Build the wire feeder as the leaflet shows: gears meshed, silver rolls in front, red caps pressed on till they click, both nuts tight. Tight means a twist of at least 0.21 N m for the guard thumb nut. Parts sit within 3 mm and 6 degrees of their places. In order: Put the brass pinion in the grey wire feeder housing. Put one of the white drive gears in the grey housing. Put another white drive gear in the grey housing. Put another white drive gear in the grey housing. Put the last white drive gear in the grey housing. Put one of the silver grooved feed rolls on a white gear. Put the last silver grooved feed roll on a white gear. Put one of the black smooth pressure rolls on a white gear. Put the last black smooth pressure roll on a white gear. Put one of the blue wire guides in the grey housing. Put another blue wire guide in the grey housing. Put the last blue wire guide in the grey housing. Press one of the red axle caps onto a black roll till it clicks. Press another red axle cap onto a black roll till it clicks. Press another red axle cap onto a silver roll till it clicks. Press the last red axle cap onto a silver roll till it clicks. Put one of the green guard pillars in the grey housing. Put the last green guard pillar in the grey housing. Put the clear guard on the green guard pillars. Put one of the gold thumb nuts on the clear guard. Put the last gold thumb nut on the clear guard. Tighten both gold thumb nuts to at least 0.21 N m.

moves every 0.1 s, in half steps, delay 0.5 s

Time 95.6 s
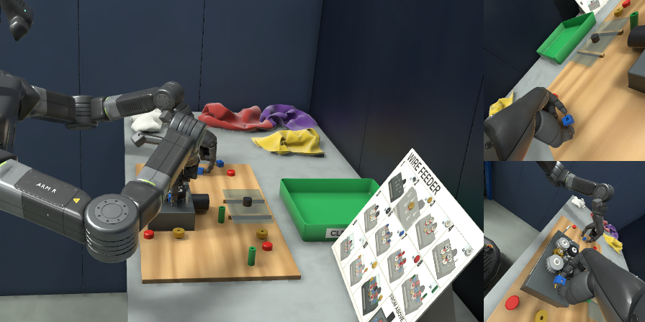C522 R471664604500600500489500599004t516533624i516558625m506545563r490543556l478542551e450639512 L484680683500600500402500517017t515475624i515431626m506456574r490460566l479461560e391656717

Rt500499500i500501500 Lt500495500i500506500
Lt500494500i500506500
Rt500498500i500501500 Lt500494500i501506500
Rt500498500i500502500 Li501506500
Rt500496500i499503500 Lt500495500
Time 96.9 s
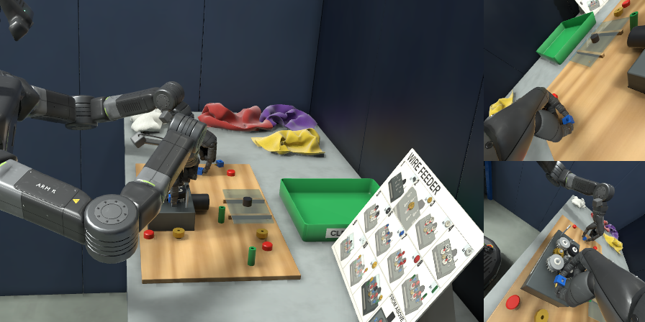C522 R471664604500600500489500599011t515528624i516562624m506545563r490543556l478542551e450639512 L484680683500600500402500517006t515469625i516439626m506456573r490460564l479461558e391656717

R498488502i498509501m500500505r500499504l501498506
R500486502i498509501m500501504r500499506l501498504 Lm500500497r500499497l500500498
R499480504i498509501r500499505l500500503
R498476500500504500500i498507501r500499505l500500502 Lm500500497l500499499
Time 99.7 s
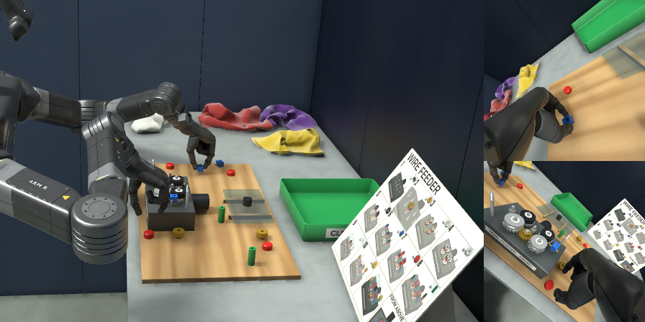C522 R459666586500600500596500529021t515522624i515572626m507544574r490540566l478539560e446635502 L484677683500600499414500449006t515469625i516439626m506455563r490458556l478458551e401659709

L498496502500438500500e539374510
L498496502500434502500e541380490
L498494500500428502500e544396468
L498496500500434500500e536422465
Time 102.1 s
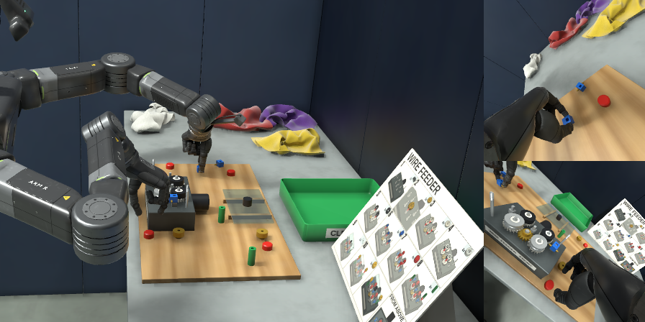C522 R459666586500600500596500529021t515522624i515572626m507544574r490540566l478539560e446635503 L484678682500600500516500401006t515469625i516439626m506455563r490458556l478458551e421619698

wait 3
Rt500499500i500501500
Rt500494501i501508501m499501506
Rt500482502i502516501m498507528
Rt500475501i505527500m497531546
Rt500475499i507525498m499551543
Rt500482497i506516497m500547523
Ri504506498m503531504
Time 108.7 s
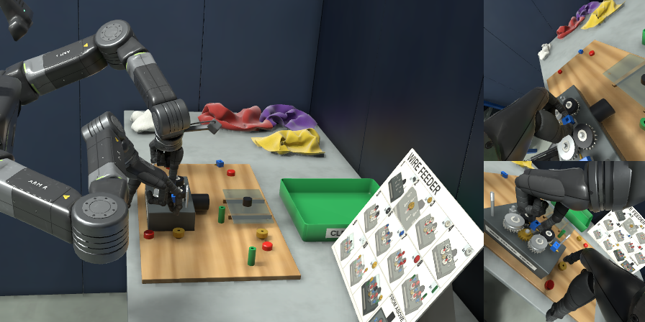C522 R459667587500600500596500529096t515488623i523602626m506606625r490540566l478539560e446634503 L468663622500600500514500401006t515469625i515439626m506455563r490458556l478458551e429589656

hold
hold
hold
hold
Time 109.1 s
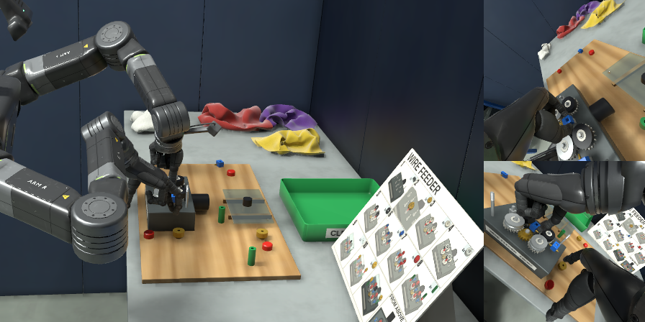C522 R459667586500600500596500529096t515488623i523602626m506606625r490540566l478539560e446634503 L468663622500600500514500401007t515469625i515440626m506455563r490458556l478458551e429590656

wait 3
L500500502
L500502502
L500504502
L500506502
hold
L500498502
hold
hold
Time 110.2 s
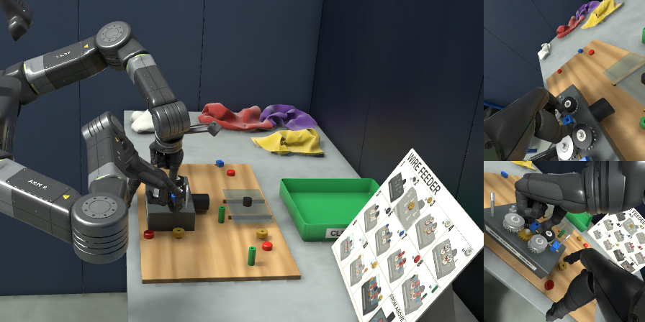C522 R459666586500600500596500529096t515488623i523602626m506606625r490540566l478539560e446634503 L468663622500600500514500401007t515469625i515440626m506455563r490458556l478458551e429590656

hold
hold
hold
Li503518493r500499500
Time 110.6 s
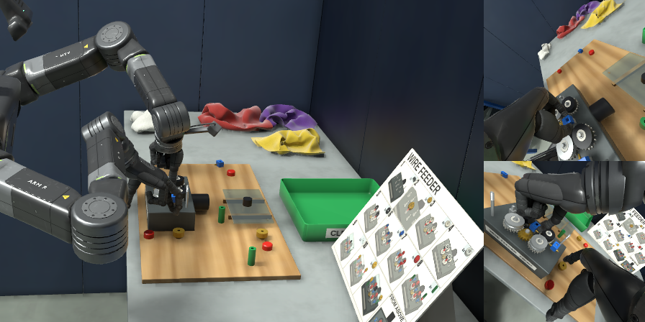C522 R459667587500600500596500529096t515488623i523602626m506606625r490540566l478539560e446634503 L468663622500600500514500401007t515469625i515440626m506455563r490458556l478458551e429590656

Lt501484495i502515494m500501501r500499501l500500501
Lt501493498i501506498m500499504r500501504
Lt500501499i500497499m500501509r500502508l501502504
Lt500503500i500495500m500501505r500501505l501503507
Lt500504500i500494500m500500503r500500503
Lm500500502r500500502
Lt500504501i499494501l500500502
Lt501505501i499493501r500500502
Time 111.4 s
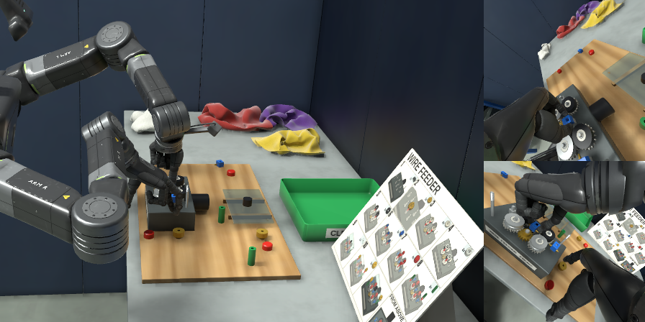C522 R459667586500600500596500529096t515488623i523602626m506606625r490540566l478539560e446634503 L468663622500600500514500401007t515469624i515439625m507455567r490459560l478459553e429590656

L500498502t501506501i499491501m500500502r500500502
L500496502t502507500i499490501
L500492502i499490501r500501501
L499490504i498490502m500500501
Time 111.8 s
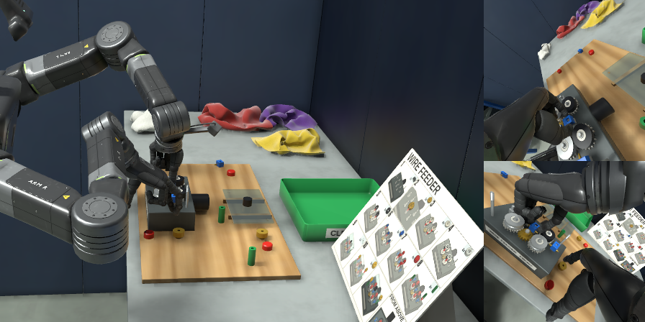C522 R459667586500600500596500529096t515488623i523602626m506606625r490540566l478539560e446634503 L468663622500600500514500401008t514470624i516438624m507456572r490459564l478461559e429590656

L499480504500504500500t503505501
L499468506500512500500t501502501i500496501
L505464524500534500500t499499500i501503499
L516472550500560500500t499498500i501505499
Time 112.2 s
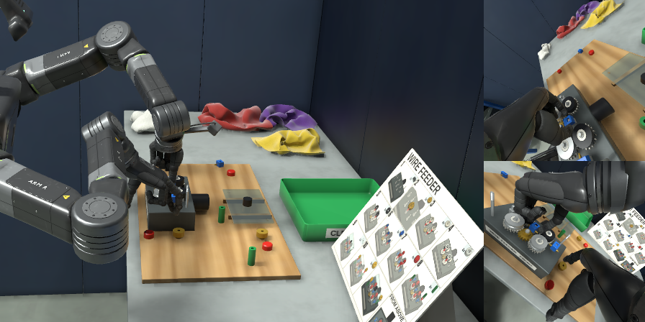C522 R459667586500600500596500529096t515488623i523602626m506606625r490540566l478539560e446634503 L468663622500600500514500401013t514473624i515434625m507456573r490459566l478461559e429590656

L527486575498578500500e468476593
L532496589498580500500e461484608
L533500593500580498500e455496615
L532504591500580498500e450510618
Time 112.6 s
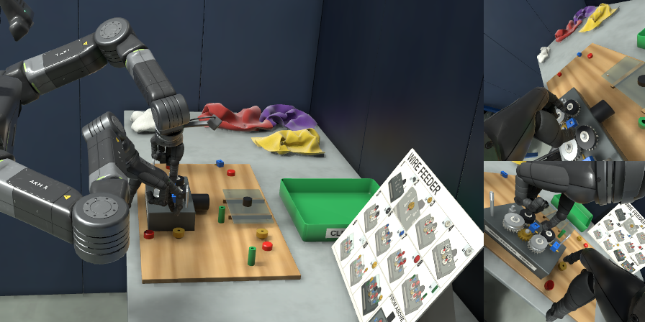C522 R459667586500600500596500529096t515488623i523602626m506606625r490540566l478539560e446634503 L469658624500600500504500400021t516477625i515427626m507456574r490460566l478461559e427586659

L532506591500582498500e444524621
L533508593500582500500e436534619
L533510593500582500500e434544609
L533512593500582498500e432550598
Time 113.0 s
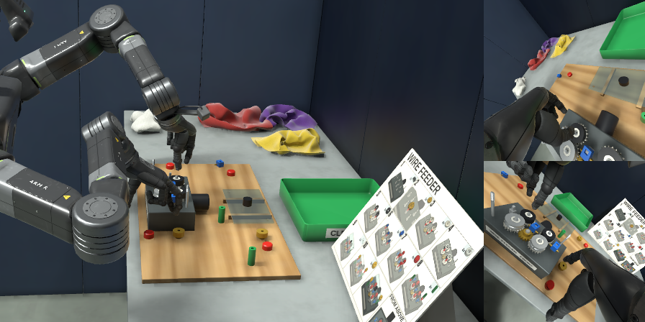C522 R459666587500600500596500529096t515488623i523602626m506606625r490540566l478539560e446634503 L475656640500600499450499413017t515476624i515431625m507456574r490460566l478461559e419583680

L533512587500576498500
L528512578498568498500
L527512573498566498500
L526512571500564498500
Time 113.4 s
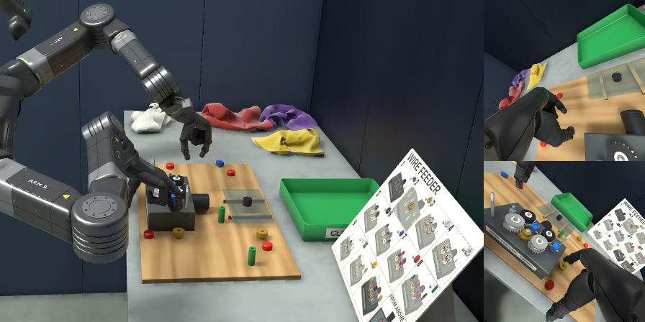C522 R459667587500600500596500529096t515488623i523602626m506606625r490540566l478539560e446634503 L482658659499600500411499454017t515476625i515431625m507456574r490460566l478461559e407589703

L526514569500562498500
L527516565500560500500e507574514
L527518567500562500500e524588503
L524522569500566500500e539588488
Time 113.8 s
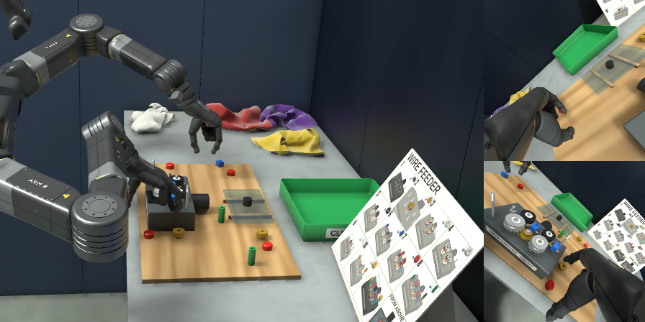C522 R459666587500600500596500529096t515488623i523602626m506606625r490540566l478539560e446634503 L488661675500600500400500504017t515476625i515431625m507456574r490460566l478461559e396600716

L520522558500568498500e553568470
L516526548502570498500
L512526531502562498500
L507528516500550498500
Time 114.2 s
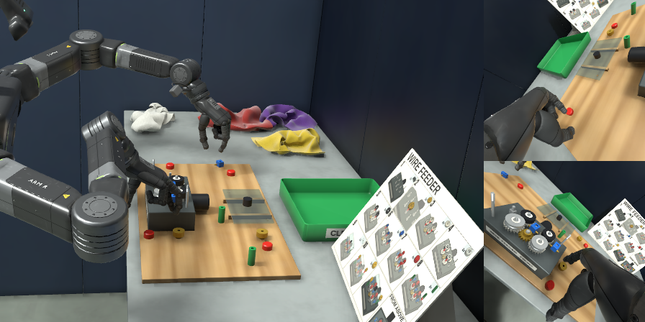C522 R459667587500600500596500529096t515488623i523602626m506606625r490540566l478539560e446634503 L493665690499600500411499545017t515476625i515431625m507456574r490460566l478461559e397614719

L501522504500532498500
L498510502
hold
L498498500
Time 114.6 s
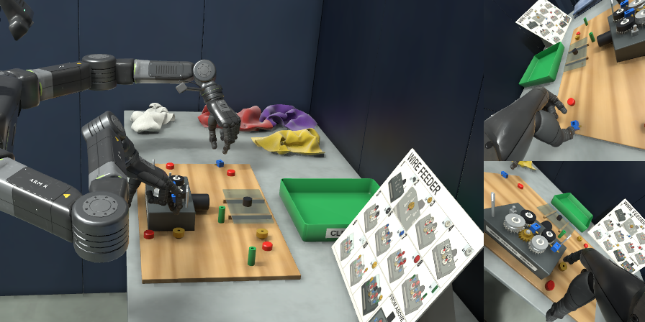C522 R459667587500600500596500529096t515488623i523602626m506606625r490540566l478539560e446634503 L497670700500600500440500580017t515476625i515431625m507456574r490460566l478461559e409624712

hold
hold
hold
hold
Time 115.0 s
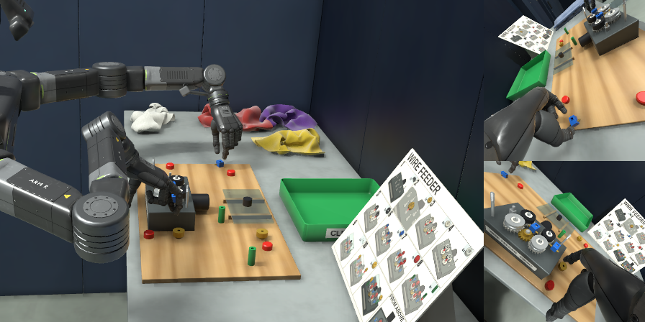C522 R459666587500600500596500529096t515488623i523602626m506606625r490540566l478539560e446634503 L497674701500600499452501588017t515476625i515431625m507456574r490460566l478461559e414626707

L497494495
hold
hold
hold
Rt500502501i500499500m500497500 L499510496
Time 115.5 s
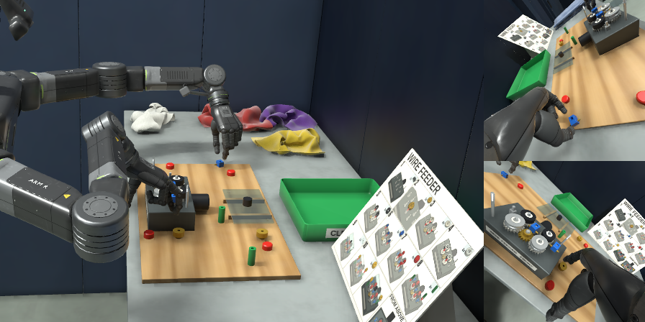C522 R459667587500600500596500529096t515488623i523602626m506606625r490540566l478539560e446634503 L497674701500600500452500588017t515476625i515431625m507456574r490460566l478461559e414626707

Rt500508501i500494500m500491500 L499522496500502500500
Rt500511501i500491499m500487500 L499528496
Rt500513501m500487500 L498524498t500497500i500503500
Ri500492499m500488500 L497516497t500495500i500505500
Rt500505499i500489500m500488500 Li500505500
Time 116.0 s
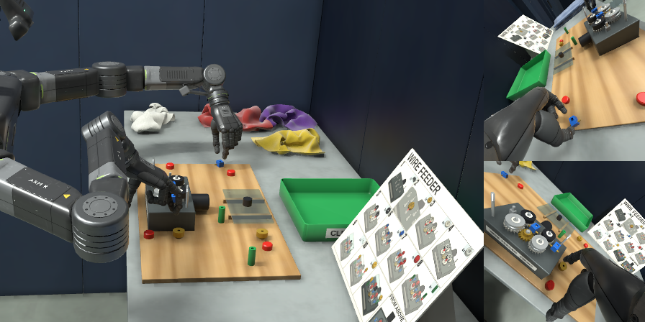C522 R459667587500600500596500529096t515488623i523602626m506606625r490540566l478539560e446634503 L497673701500600500452500588017t515476625i515431625m507456574r490460566l478461559e414626707

Rt500503498i500487500m500488500 Lt499495500i500505500
Rt500508499i500488500m500488500 Lt499496500i500505500
Rt500511500i500490500m500490500 Lt500496500i501505500
Rt500512500i500495500m500495500 Lt501497499i501504499
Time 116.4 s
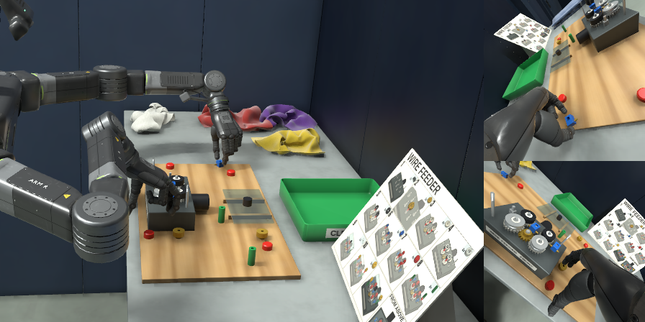C522 R459667587500600500596500529075t515501626i523592625m506592625r490540566l478539560e446634503 L498679700500600500453500588015t515474625i515432625m507456574r490460566l478461559e414629707

Rt500511500i500496500m500497500 Lt501490497i501510497m500500498r500499498l501499498
Rt500502500m500498500 Lt502484494i502515494m500500497r500500497
Rt500506499i500494499m500495499r500500498l501501498 Lt502482494i503516494r500500497l501500497
Rt500503500i501500500m501500500r500500501l501500500 Li503517494m500500497r500500497l501500498
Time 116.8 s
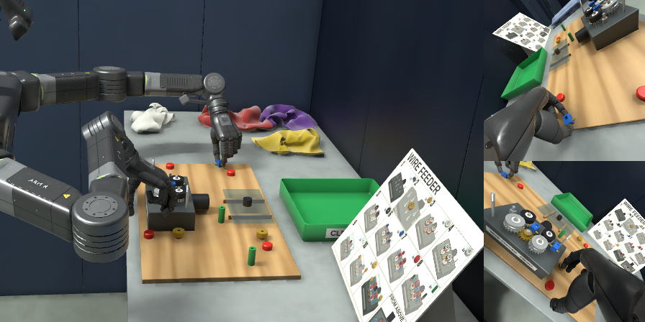C522 R459666587500600500596500529053t515508624i523577625m506576625r490540566l478539560e446634503 L497680700500600500453500588008t515470625i515437626m507456574r490460566l478461559e414629707

Rt500505500i500499500m500499500r500500501 Lm500500497r500500497l500500498
Rt500501501i500503501m500502501l500500501 L498494500500498500500m500500497r500500497l500500498
L497478497500490500500m500500497r500500497l500500498
Rt500499500i500501500 L493458492502480500500
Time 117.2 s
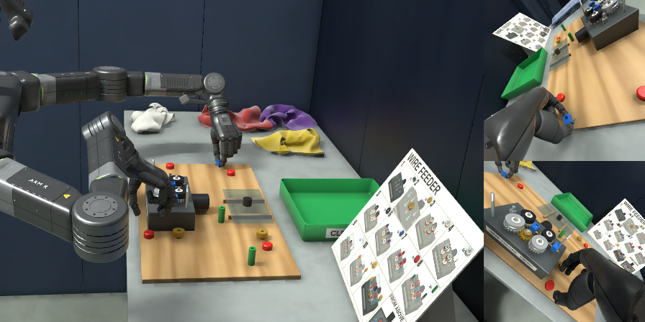C522 R459667587500600500596500529038t515518624i523572625m506572625r490540566l478539560e446634503 L497680700500600500453500588006t515468624i515439625m507456572r490460564l479460558e414629707

L485444474502468500500m500500497r500499497l500499498e454468545
L475440456500462500500e442462551
L461442434498458500500m500500497l500499498
L454448419498458500500
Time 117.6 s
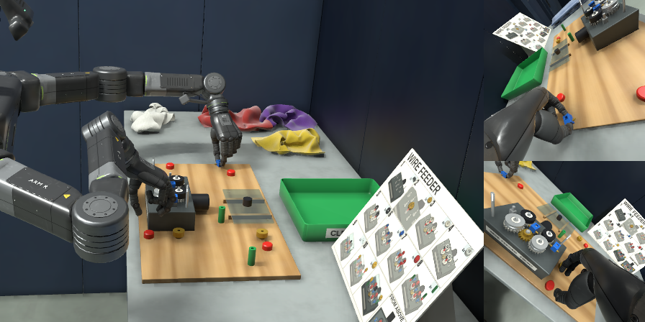C522 R459667587500600500596500529034t515522625i523571625m506571625r490540566l479539560e446634503 L497679700500600500452500588006t515468624i516439625m507456569r490460561l479460555e413629708

L450458410500458500500m500499498r500499499l500499499
L449464405500458500500
L447470405498456500500
L447472403498456502500r499499499
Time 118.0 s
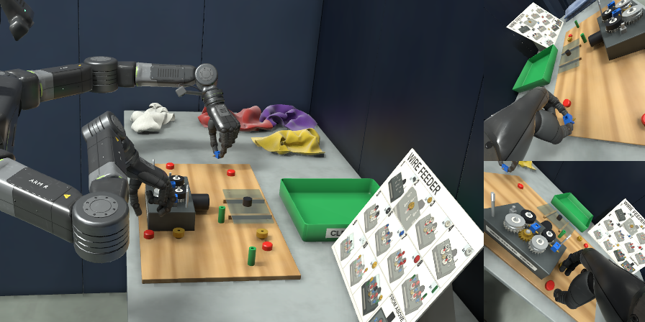C522 R459667587500600500596500529035t515522624i523572625m506572626r490540566l479539560e446634503 L494669694500600500433500575006t515468624i516439625m507456565r490459558l478459553e402622718

L447478405498456502500e506460489
L447482403500458502500
L445486404500458500500
L448492407500458500500
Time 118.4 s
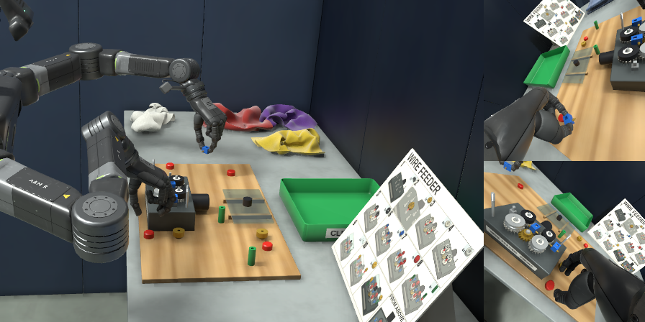C522 R459667587500600500596500529035t515522624i523572625m506572626r490540566l479539560e446634503 L485661676500600501414500552006t515468624i516439625m507455563r490458557l478458551e393615722

L454496417498456500500
L462502430498456502500
L473512453500462502500
L485520472500472500500e534486466
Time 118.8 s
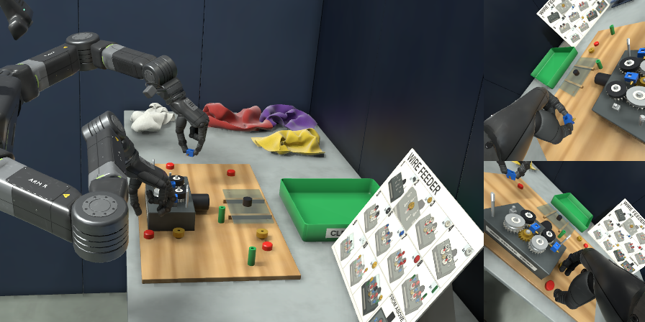C522 R459666587500600500596500529035t515522624i523572625m506572626r490540566l479539560e446634503 L474657657500600500403500524006t515468624i516439625m507455563r490458556l478458551e396608719

L492516488500484500500e518494481
hold
hold
hold
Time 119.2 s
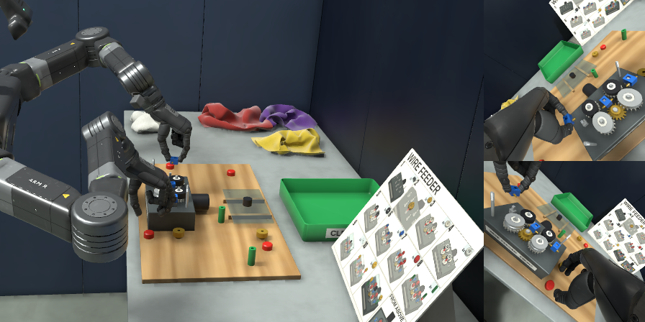C522 R459667587500600500596500529035t515522624i523572625m506572626r490540566l479539560e446634503 L466657641500600500400500494006t515468624i516439625m507455563r489458556l478458551e407604710

hold
hold
L498498500500498500500
L500500502
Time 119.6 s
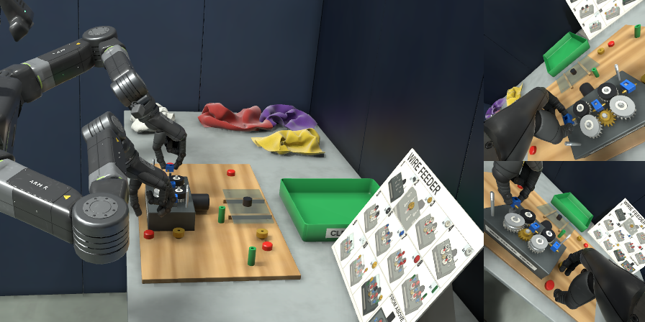C522 R459667587500600500596500529035t515522624i523572625m506572626r490540566l479539560e447634503 L465660639500600500401500484006t515468624i516439625m507455563r489458556l478458551e409603708

hold
hold
L498498500
hold
hold
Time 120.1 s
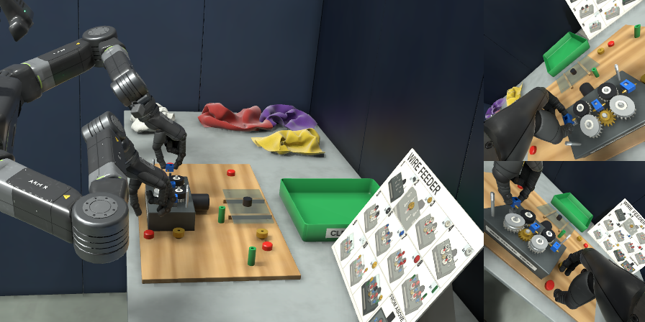C522 R459667587500600500596500529035t515522624i523572625m506572626r490540566l479539560e446634503 L465660639500600500401500484006t515468624i516439625m507455563r489458556l478458551e409603708

R498500500
R498504500 L498498500500498500500
R498510500
R498512500 L496498499500496500500
R498510500
R498510500 L496498499500496500500
R498510500
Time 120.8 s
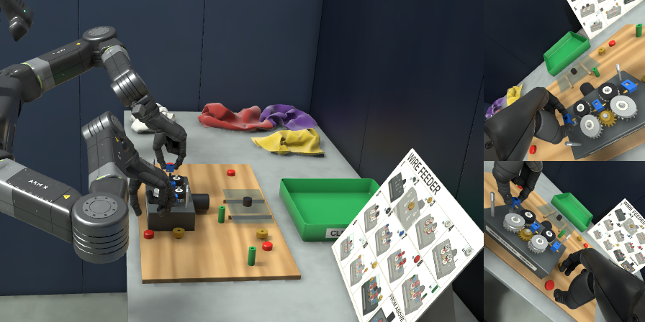C522 R459667587500600500596500529035t515522624i523572625m506572626r490540566l479539560e446634503 L465660639500600500401500484006t515468624i516439625m507455563r489458556l478458551e409603708

R498510500 L498500500
R498510500
R498510500 L498502502
R498510500 L498502502
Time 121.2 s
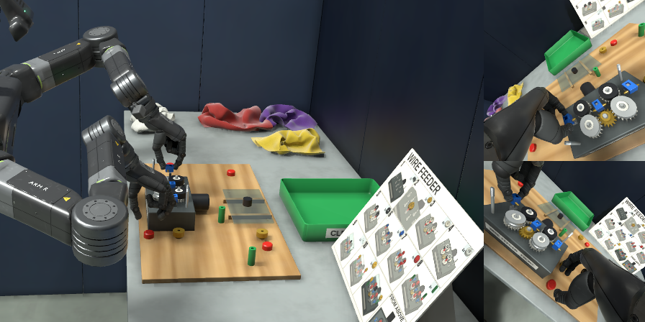C522 R459669587500600500596500529035t515522624i523572625m506572626r490540566l479539560e446636502 L465660639500600500402500481006t515468624i516439625m507455563r489458556l478458551e409603707

R498510500 L498502500
R498510500 L498502500
R498510500 L498502500
R498510500 L498502500
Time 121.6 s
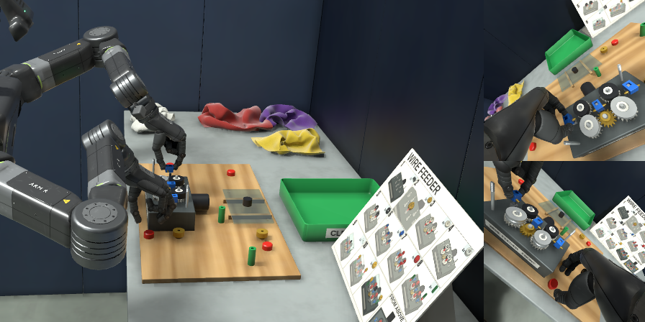C522 R459672587500600500596500529035t515522624i523572625m506572626r490540566l479539560e446637502 L465661639500600500402500480006t515468624i516439625m507455563r489458556l478458551e410603707

R498510500 L498502500
R498510500 L498502500
R500510500 L498502500
R498510500 L498502500
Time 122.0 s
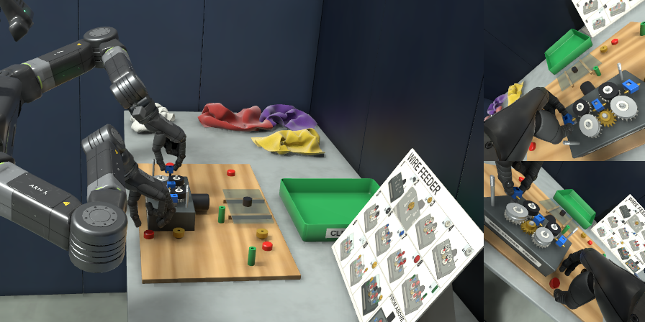C522 R459674587500600500596500529035t515522624i523572625m506572626r490540566l479539560e445639502 L465661639500600500402500480006t515468624i516439625m507455563r489458556l478458551e410603707

R498510500
R498510500 L498502500
R500510500
R498510500 L498502500
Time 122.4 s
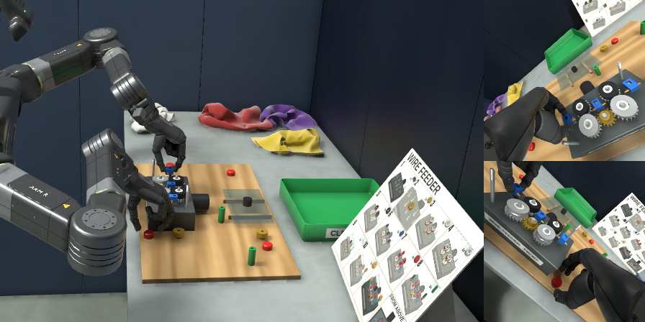C522 R459677587500600500596500529035t515522624i523572625m506572626r490540566l479539560e445640502 L465662639500600500402500480006t515468624i516439625m507455563r489458556l478458551e410604707

R498506500 L498504500
R498502500 L498506500
L498504500
hold
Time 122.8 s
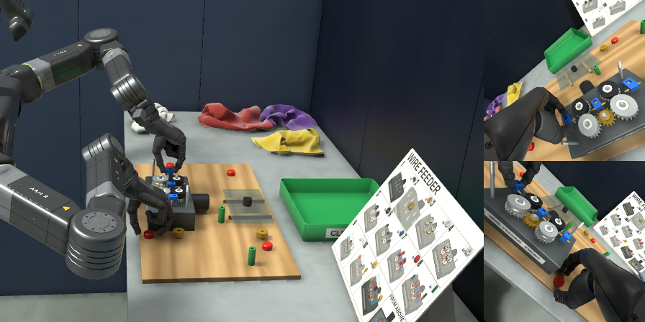C522 R459679587500600500596500529035t515522624i523572625m506572626r490540566l479539560e444642501 L465663639500600500402500480006t515468624i516439625m507455563r489458556l478458551e410604708

hold
Rt500502500m500499500 Lt502485496i502515495r500499500
Rt500506500i500496500m500495500 Lt501493498i501507498
Lt500501500i501500500r500501500
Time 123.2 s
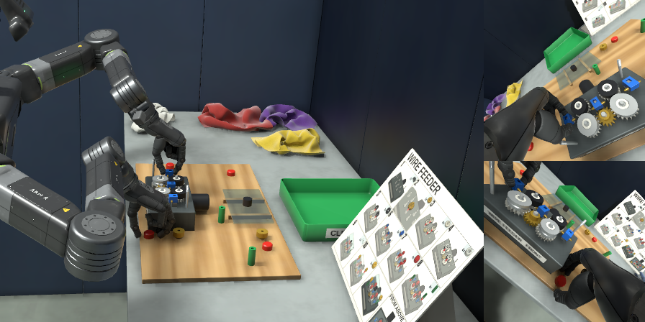C522 R459681587500600500596500529035t515522624i523572625m506571625r490540566l479539560e444642501 L465664639500600500402500480006t515468624i516439625m507455563r489458556l478458551e410605708

Rt500505500i500496500m500495500 Li500499500r500501500
Rt500505500i500495500m500495500 Lt500501500i500498500
Rm500495500 Lt500502500i499498500
Rt500505500i500495500m500495500 Lt500504500i500497500
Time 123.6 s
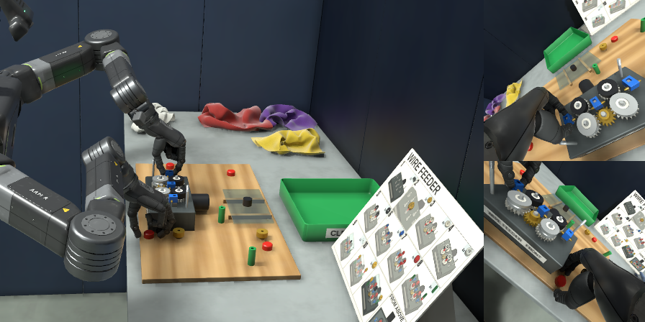C522 R459681587500600500596500529034t515523624i523571625m506571625r490540566l479539560e444642501 L465664639500600500402500480007t515468624i515439625m507455563r490457556l478458551e410605708

Rt500503500i500495500m500499500 Lt500503500
Rt500500499i500495500 Li500497500m500500503r500501502l500501503
Rt500507498i500498499m500497499r500500499 Lm500502507r500501506
Rt501514496i499496498m500493497r500500497l500500498 Lm499502507r500500505l501503504
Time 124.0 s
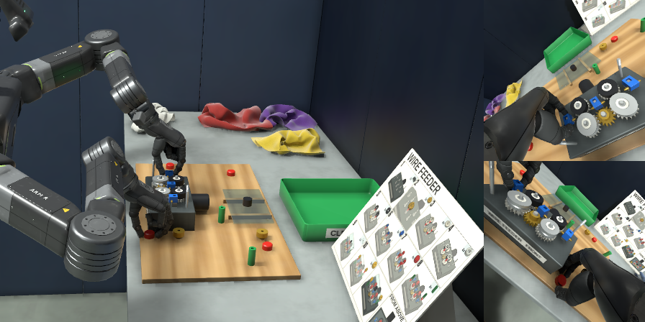C522 R459681587500600500596500529022t515529625i524566625m506564625r490540566l479539560e444642501 L465664639500600500402500480010t515470624i516436626m507455563r490458556l478458551e410605708

Rt502520494i499494497m500491496l501500497 L498498500m499502505r500500503l501501504
Ri499493497r500500497 Lm500501503r500500502l501501504
Ri499492498r500500497l501501497 Lm500500502r500500502
Rt502517495r500500497 Lt500501500i500499500m500500502r500500502
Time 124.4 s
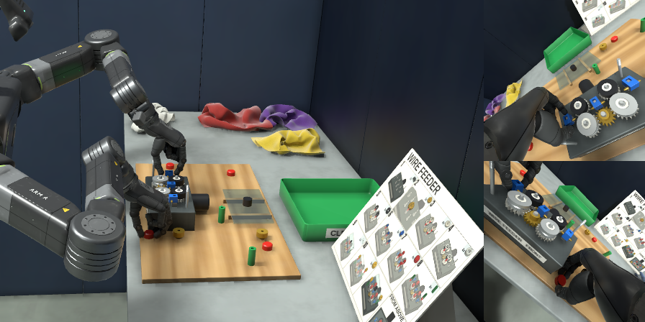C522 R459680587500600500596500529019t515528625i524563626m506563626r490540566l479539560e444642501 L465664639500600500402500480014t515473624i515433626m507455565r490459558l478459553e410605708

Ri498492498r500500497l500500498 L498496500t500502500r500500502l500500502
Rr500500497l500500498 L498494500m500499502r500500502l500500501
L498490500
Rr500501497l500501498 L498488500r500501501
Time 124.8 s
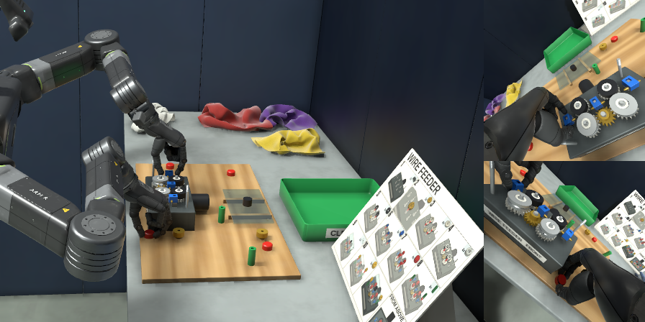C522 R459681587500600500596500529016t515531624i524563625m507562625r490540563l479539557e444642501 L465664639500600500402500480014t515474624i515432626m506458571r490459563l479461558e410605707

R498486500500496500500 L500476502500502500500t500501500
R498468500500490500500 L503464505500506500500t500501500i500499500
R498444500500484500500r499501499l500501499e501462488 L520462523500512498500t500503500i500497500
R498428502500480500500e501454488 L541476546500520498500
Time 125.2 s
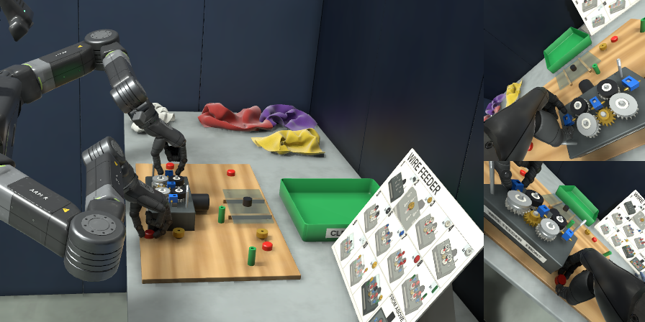C522 R459681587500600500596500529016t515531624i524563625m507562625r491540559l479540554e444642501 L465664639500600500402500480016t515475624i515431626m506457573r490459565l478461559e410605707

R505418513500478500500e507452497 L559492568500524500500
R515416528500476500500r500502499l500500499 L569504580500524500500
R526426549500476500500 L572512583500524500500
R537440565500476500500 L574514583500526500500e486526517
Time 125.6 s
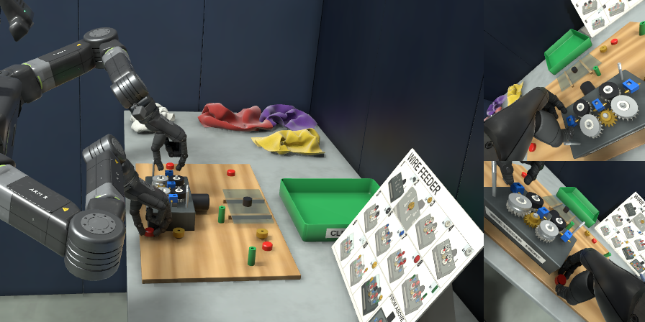C522 R459677587500600500594500533016t515531624i524563625m507562625r491541557l479541552e444639500 L466659640500600500401500483017t515476624i516430626m506456574r490460566l478461559e408603709

R543460577502476500500 L573518581500526498500e494520509
R546474581502476500500 L573520581498524498500
R541490574500476498500 L571526581500524498500
R532510562500476498500 L570532576500526498500
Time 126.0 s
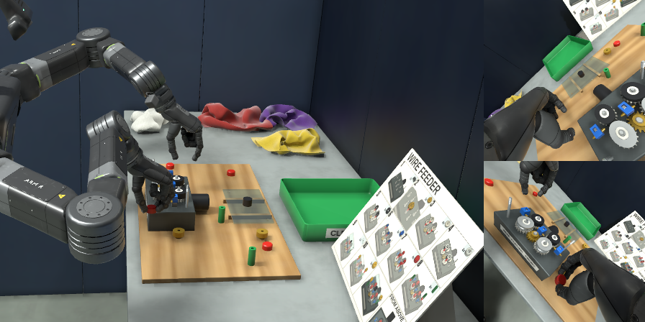C522 R461661590500600500588500547016t515531624i524563625m507562625r490543556l478542551e447630503 L478658654500600500400500499021t515478624i516428626m506456574r490460566l478461559e402608715

R520524539502478498500 L562536566500526498500
R509530516502484498500 L548536551500524498500
R502522500502490498500 L530536533500522498500
L515534515502518498500
